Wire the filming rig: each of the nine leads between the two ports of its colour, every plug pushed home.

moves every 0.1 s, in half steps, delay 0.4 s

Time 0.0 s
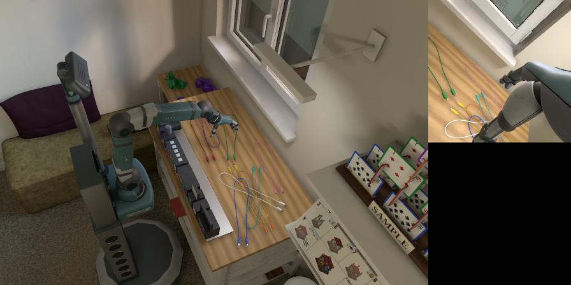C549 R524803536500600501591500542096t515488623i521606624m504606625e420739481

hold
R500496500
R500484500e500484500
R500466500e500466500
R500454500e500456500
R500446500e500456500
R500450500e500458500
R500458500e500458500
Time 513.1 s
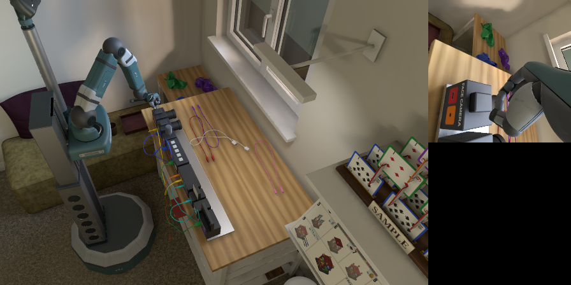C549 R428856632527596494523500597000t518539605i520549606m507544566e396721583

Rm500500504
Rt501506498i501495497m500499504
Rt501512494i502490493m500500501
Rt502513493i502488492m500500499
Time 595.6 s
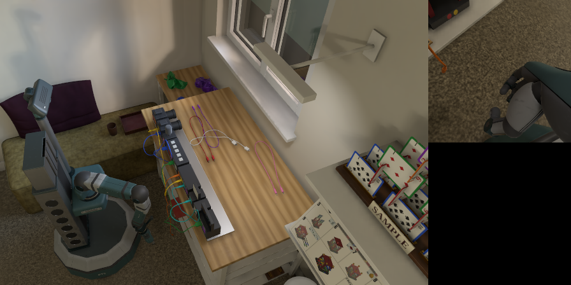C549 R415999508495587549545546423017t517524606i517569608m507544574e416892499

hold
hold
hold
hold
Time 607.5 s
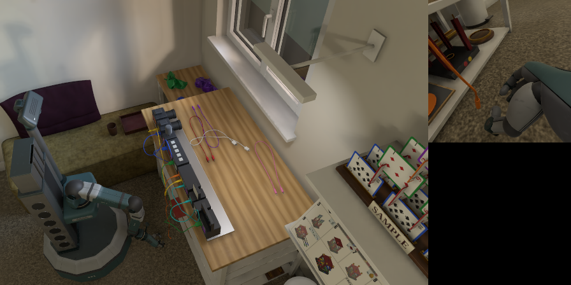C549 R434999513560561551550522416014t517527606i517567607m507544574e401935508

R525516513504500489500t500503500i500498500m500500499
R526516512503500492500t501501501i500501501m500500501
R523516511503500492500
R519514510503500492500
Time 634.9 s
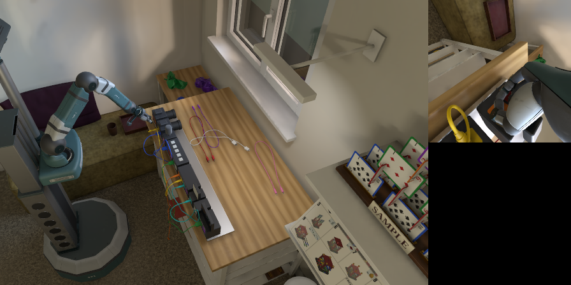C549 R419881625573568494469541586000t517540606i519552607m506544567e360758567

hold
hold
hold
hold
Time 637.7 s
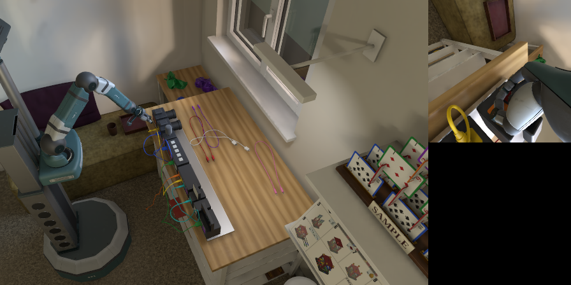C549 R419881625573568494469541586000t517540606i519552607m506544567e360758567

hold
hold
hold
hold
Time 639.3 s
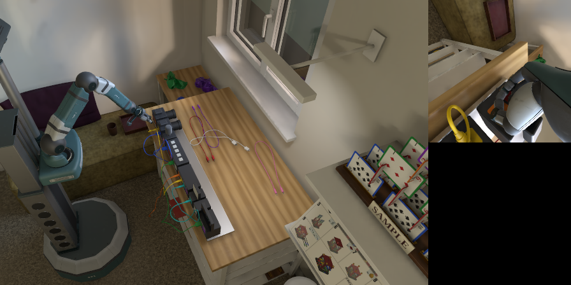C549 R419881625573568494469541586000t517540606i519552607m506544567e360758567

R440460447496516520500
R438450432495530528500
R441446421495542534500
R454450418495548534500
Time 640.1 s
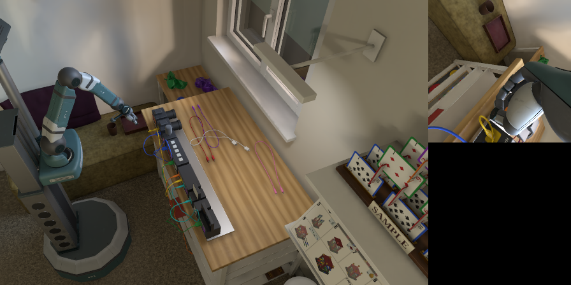C549 R398868607555581479476539589000t517540606i519552607m506544567e347742553

R517490429496556520500
R517490429497556518500
R519490430497556518500
R517492432496556517500
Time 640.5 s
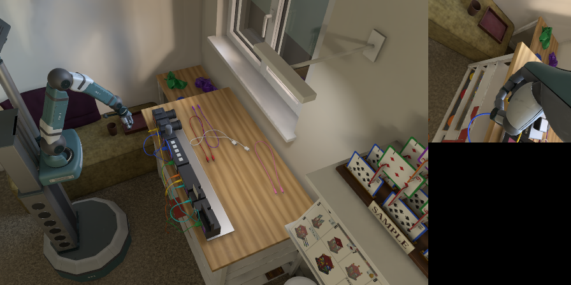C549 R393863590526589461505539592000t517540606i519552607m506544567e343736543

R517494432498556515500
R517498432499556511500
R517502432502558509500
R517508434502558506500
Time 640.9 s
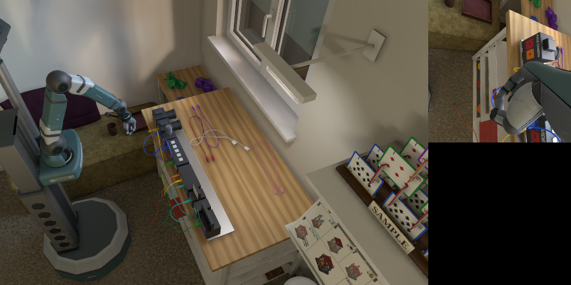C549 R395861577499590456533542584000t517540606i519552607m506544567e344735537

R518514436504558505500
R518516436504558502500
R518516436506556500500
R518516436506556500500
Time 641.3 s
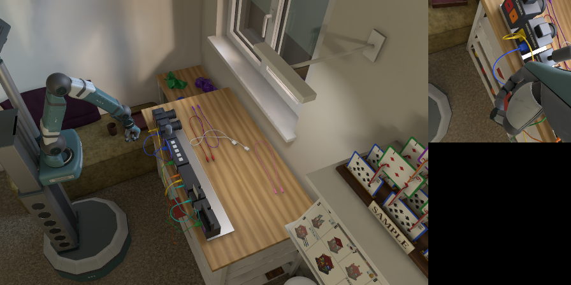C549 R397860562469588463564548560000t517540606i519552607m506544567e345735532

R518516436506558500500
R518516436506558500500
R515518436506558500500
R515522436504556499500
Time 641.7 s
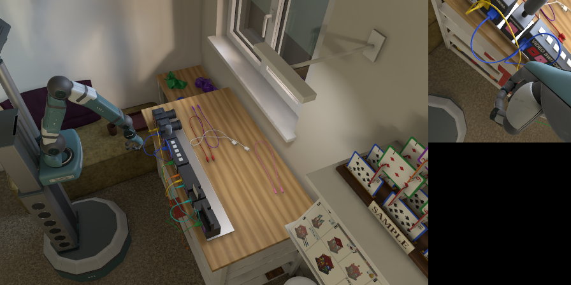C549 R400863549455588484583548529000t517540606i519552607m506544567e348735528

R514530434504558499500
R513550436506558498500i501498499
R510572435506558498500
R508592437506558498500
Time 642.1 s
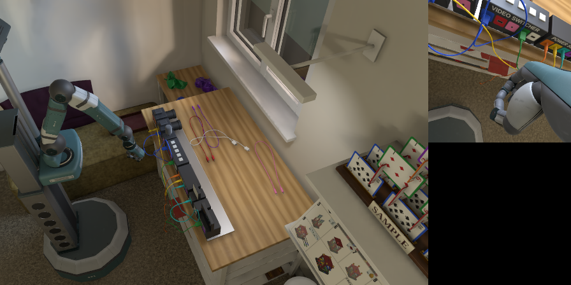C549 R403866539452588505588548497000t517540606i519552607m506544567e352736523

R505604437506556498500
R507612441505550496500
R509616447503544495500
R510622457502534493500
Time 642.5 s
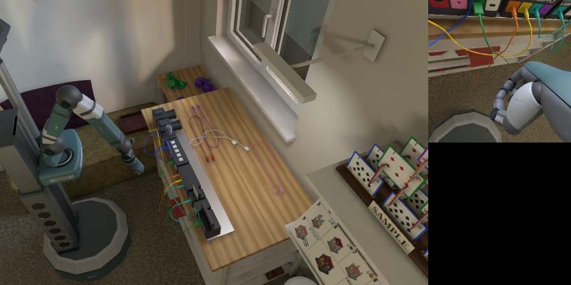C549 R407877525462587531577549458000t517540606i520552607m506544568e361740518

R512624468501522492500
R514622477501512492500
R515614484498506491500
R511586488499504493500
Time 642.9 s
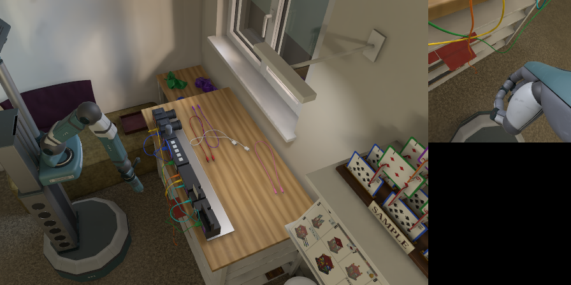C549 R409901514479586547556550434000t517540606i520552607m506544568e380756509

R506558492
R502530496
R500508497500500497500
hold
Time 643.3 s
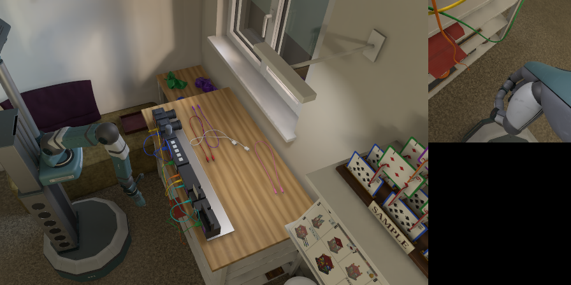C549 R412924509488586549550548428000t517540606i520552607m506544568e396780503

R499500498
hold
hold
hold
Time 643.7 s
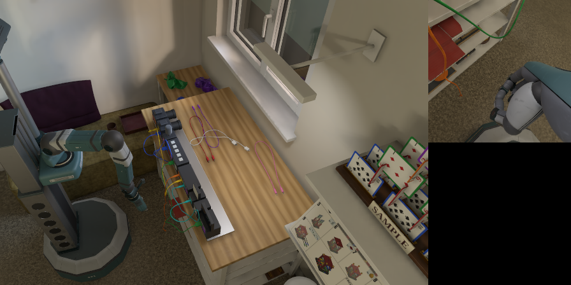C549 R414934508491587549551546427000t517540606i520552607m506544568e398788502

Rt501501500i500499501m500500501
R500500500500500500500t501496506i498508510m500499509
Rt499480517i498528519m499503529
Rt498460518i502545516m499534552
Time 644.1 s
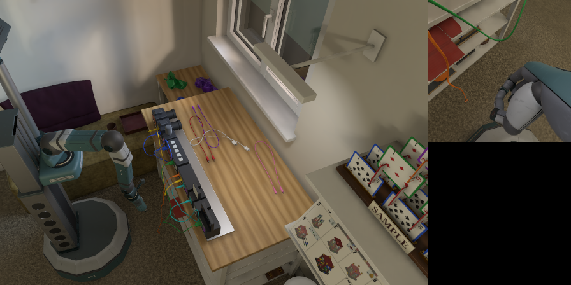C549 R413934508491587549551546427000t517540606i520552607m506544568e398788502

Rt496457512i504542507m499561548
Rt500469502i505524499m501558527
Rt500484498i503509498
Rt500491498i502505498m501513499
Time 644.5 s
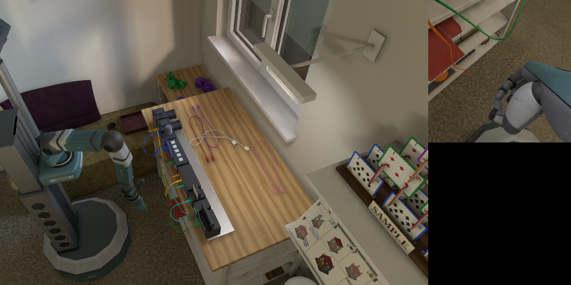C549 R413934508491587549551546427000t518538609i519556614m506543573e398788502

Ri501504499
Ri501502500
Ri500501500
hold
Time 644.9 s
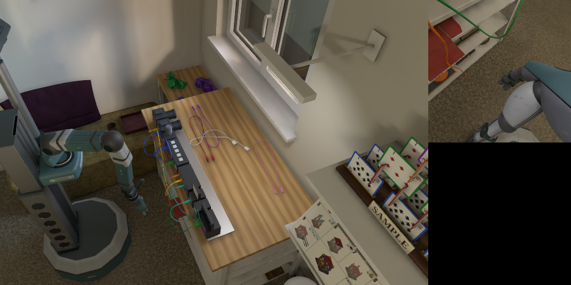C549 R413934508491587549551546427094t516493624i523602625m506602626e398788502

R500502500
R500506500e500506500
R500512500e500512500
R500520500e500520500
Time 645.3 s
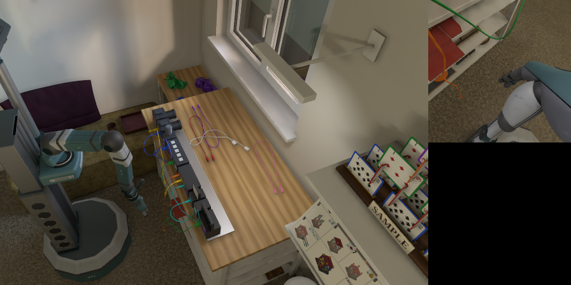C549 R413934508491587549551546427096t515487623i524605624m506606625e398788502

R500526500e500526500
R500532500e500532500
R500538500e500538500
R500544500e500544500
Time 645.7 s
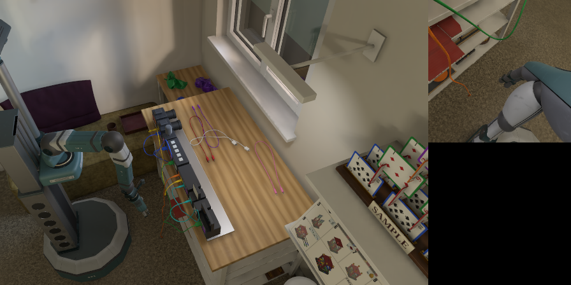C549 R414936508491587549551546427096t515487623i524606624m506606625e398789502

R500548500e502548499
R500548500e503548500
R500542500e500542500
R500540500e500540500
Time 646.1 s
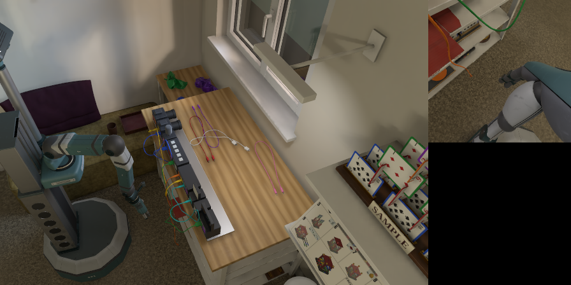C549 R413943508491587549551546427096t515487623i524606624m506606625e399796502

R500538500e500538500
R502538499e500538500
R502540499e500540500
R500538500e500538500
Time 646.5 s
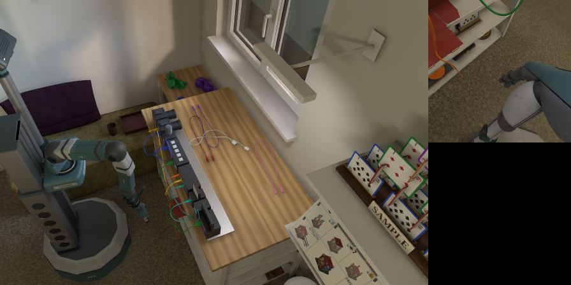C549 R413952508491587549551546427096t515487623i524606624m506606625e399807502

R500536500e500536500
R500536500e500536500
R500538500e500538500
R500538500e500538500
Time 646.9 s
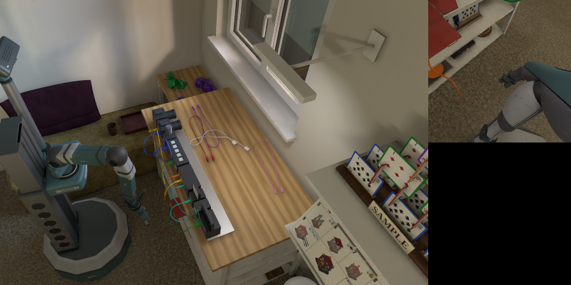C549 R414962508491587549551546427096t515487623i524606624m506606625e399815502

R500534500e498534501
R500538500e500538500
R500536500e500538500
R500536500e500536500
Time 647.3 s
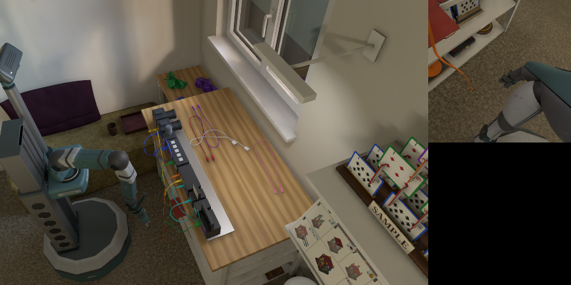C549 R414970508491587549551546427096t515487623i524606624m506606625e399823502

R500538500e500538500
R500540500e500540500
R500536500e500536500
R500532500e500534500
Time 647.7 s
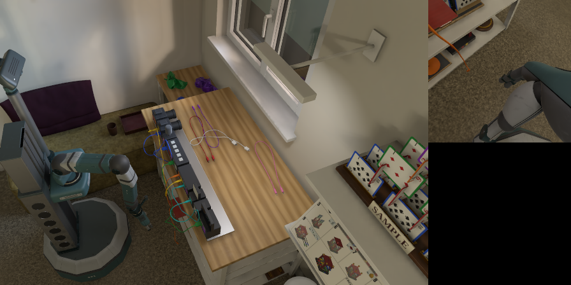C549 R414977508491587549551546427096t515487623i524606624m506606625e399831502

R500532500e500532500
R500536500e500536500
R500538500e500538500
R500538500e500538500
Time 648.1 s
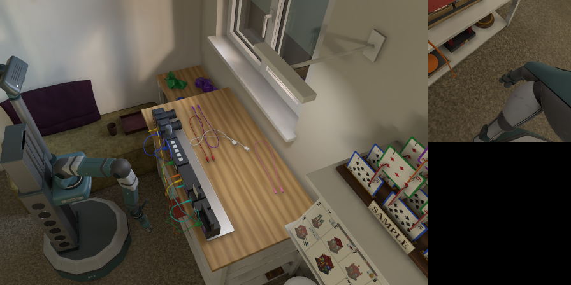C549 R414986508491587549551546427096t515487623i524606624m506606625e399840502

R500534500e499534498
R500534500e499534498
R500536500e500536500
R500538500e500538500
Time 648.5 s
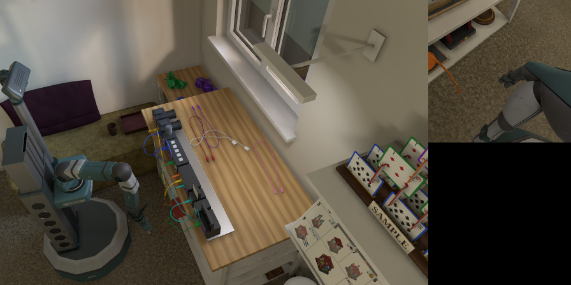C549 R414994508491587549551546427096t515487623i524606624m506606625e399847502

R500540500e500540500
R500542500e500542500
R500542500e500542500
R500540500e500540500
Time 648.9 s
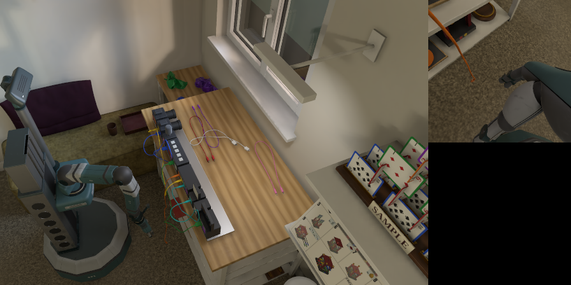C549 R414999508491587549551546427096t515487623i524606624m506606625e399855502

R499538498e499538498
R499540498e499540498
R500542500e500542500
R500542500e500542500
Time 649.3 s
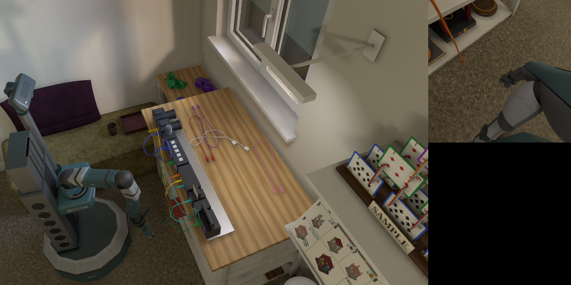C549 R414999508491587549551546427096t515487623i524606624m506606625e399864502

R500542500e500542500
R500540500e500540500
R500540500e500540500
R500536500e498536501
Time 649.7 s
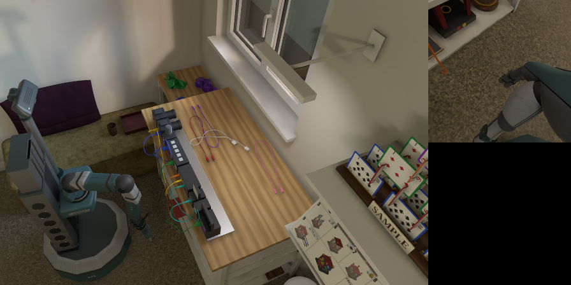C549 R413999508491587549551546427096t515487623i524606624m506606625e399873502

R500530500e496532501
R500522500e496524501
R500518500
R500512500
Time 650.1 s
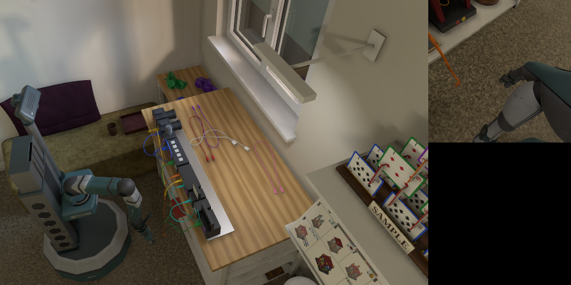C549 R413999508491587549551546427096t515487623i524606624m506606625e399882502

Re500506500
hold
hold
hold
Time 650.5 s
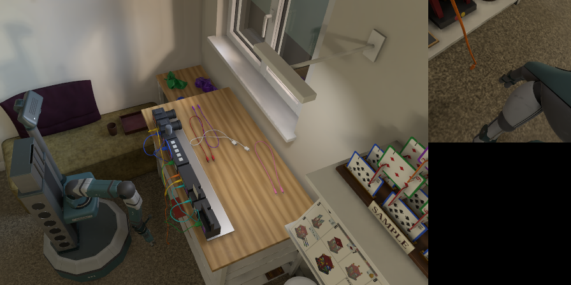C549 R413999508491587549551546427096t515487623i524606624m506606625e398887502

hold
hold
hold
hold
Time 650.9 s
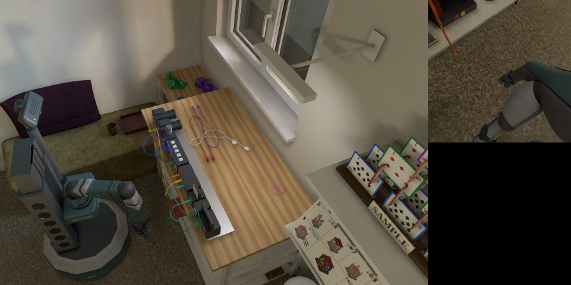C549 R413999508491587549551546427096t515487623i524606624m506606625e398888502

hold
hold
hold
hold
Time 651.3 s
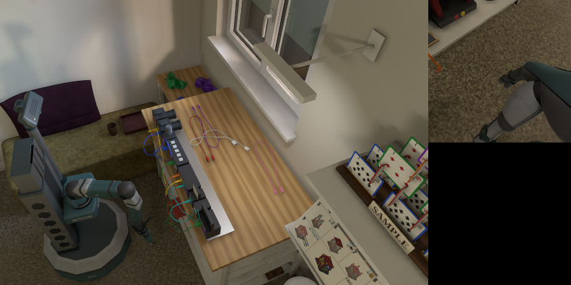C549 R413999508491587549551546427096t515487623i524606624m506606625e398888502

hold
hold
hold
hold
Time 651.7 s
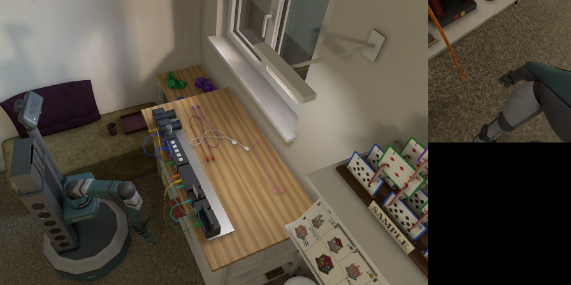C549 R413999508491587549551546427096t515487623i524606624m506606625e398888502

hold
hold
hold
hold
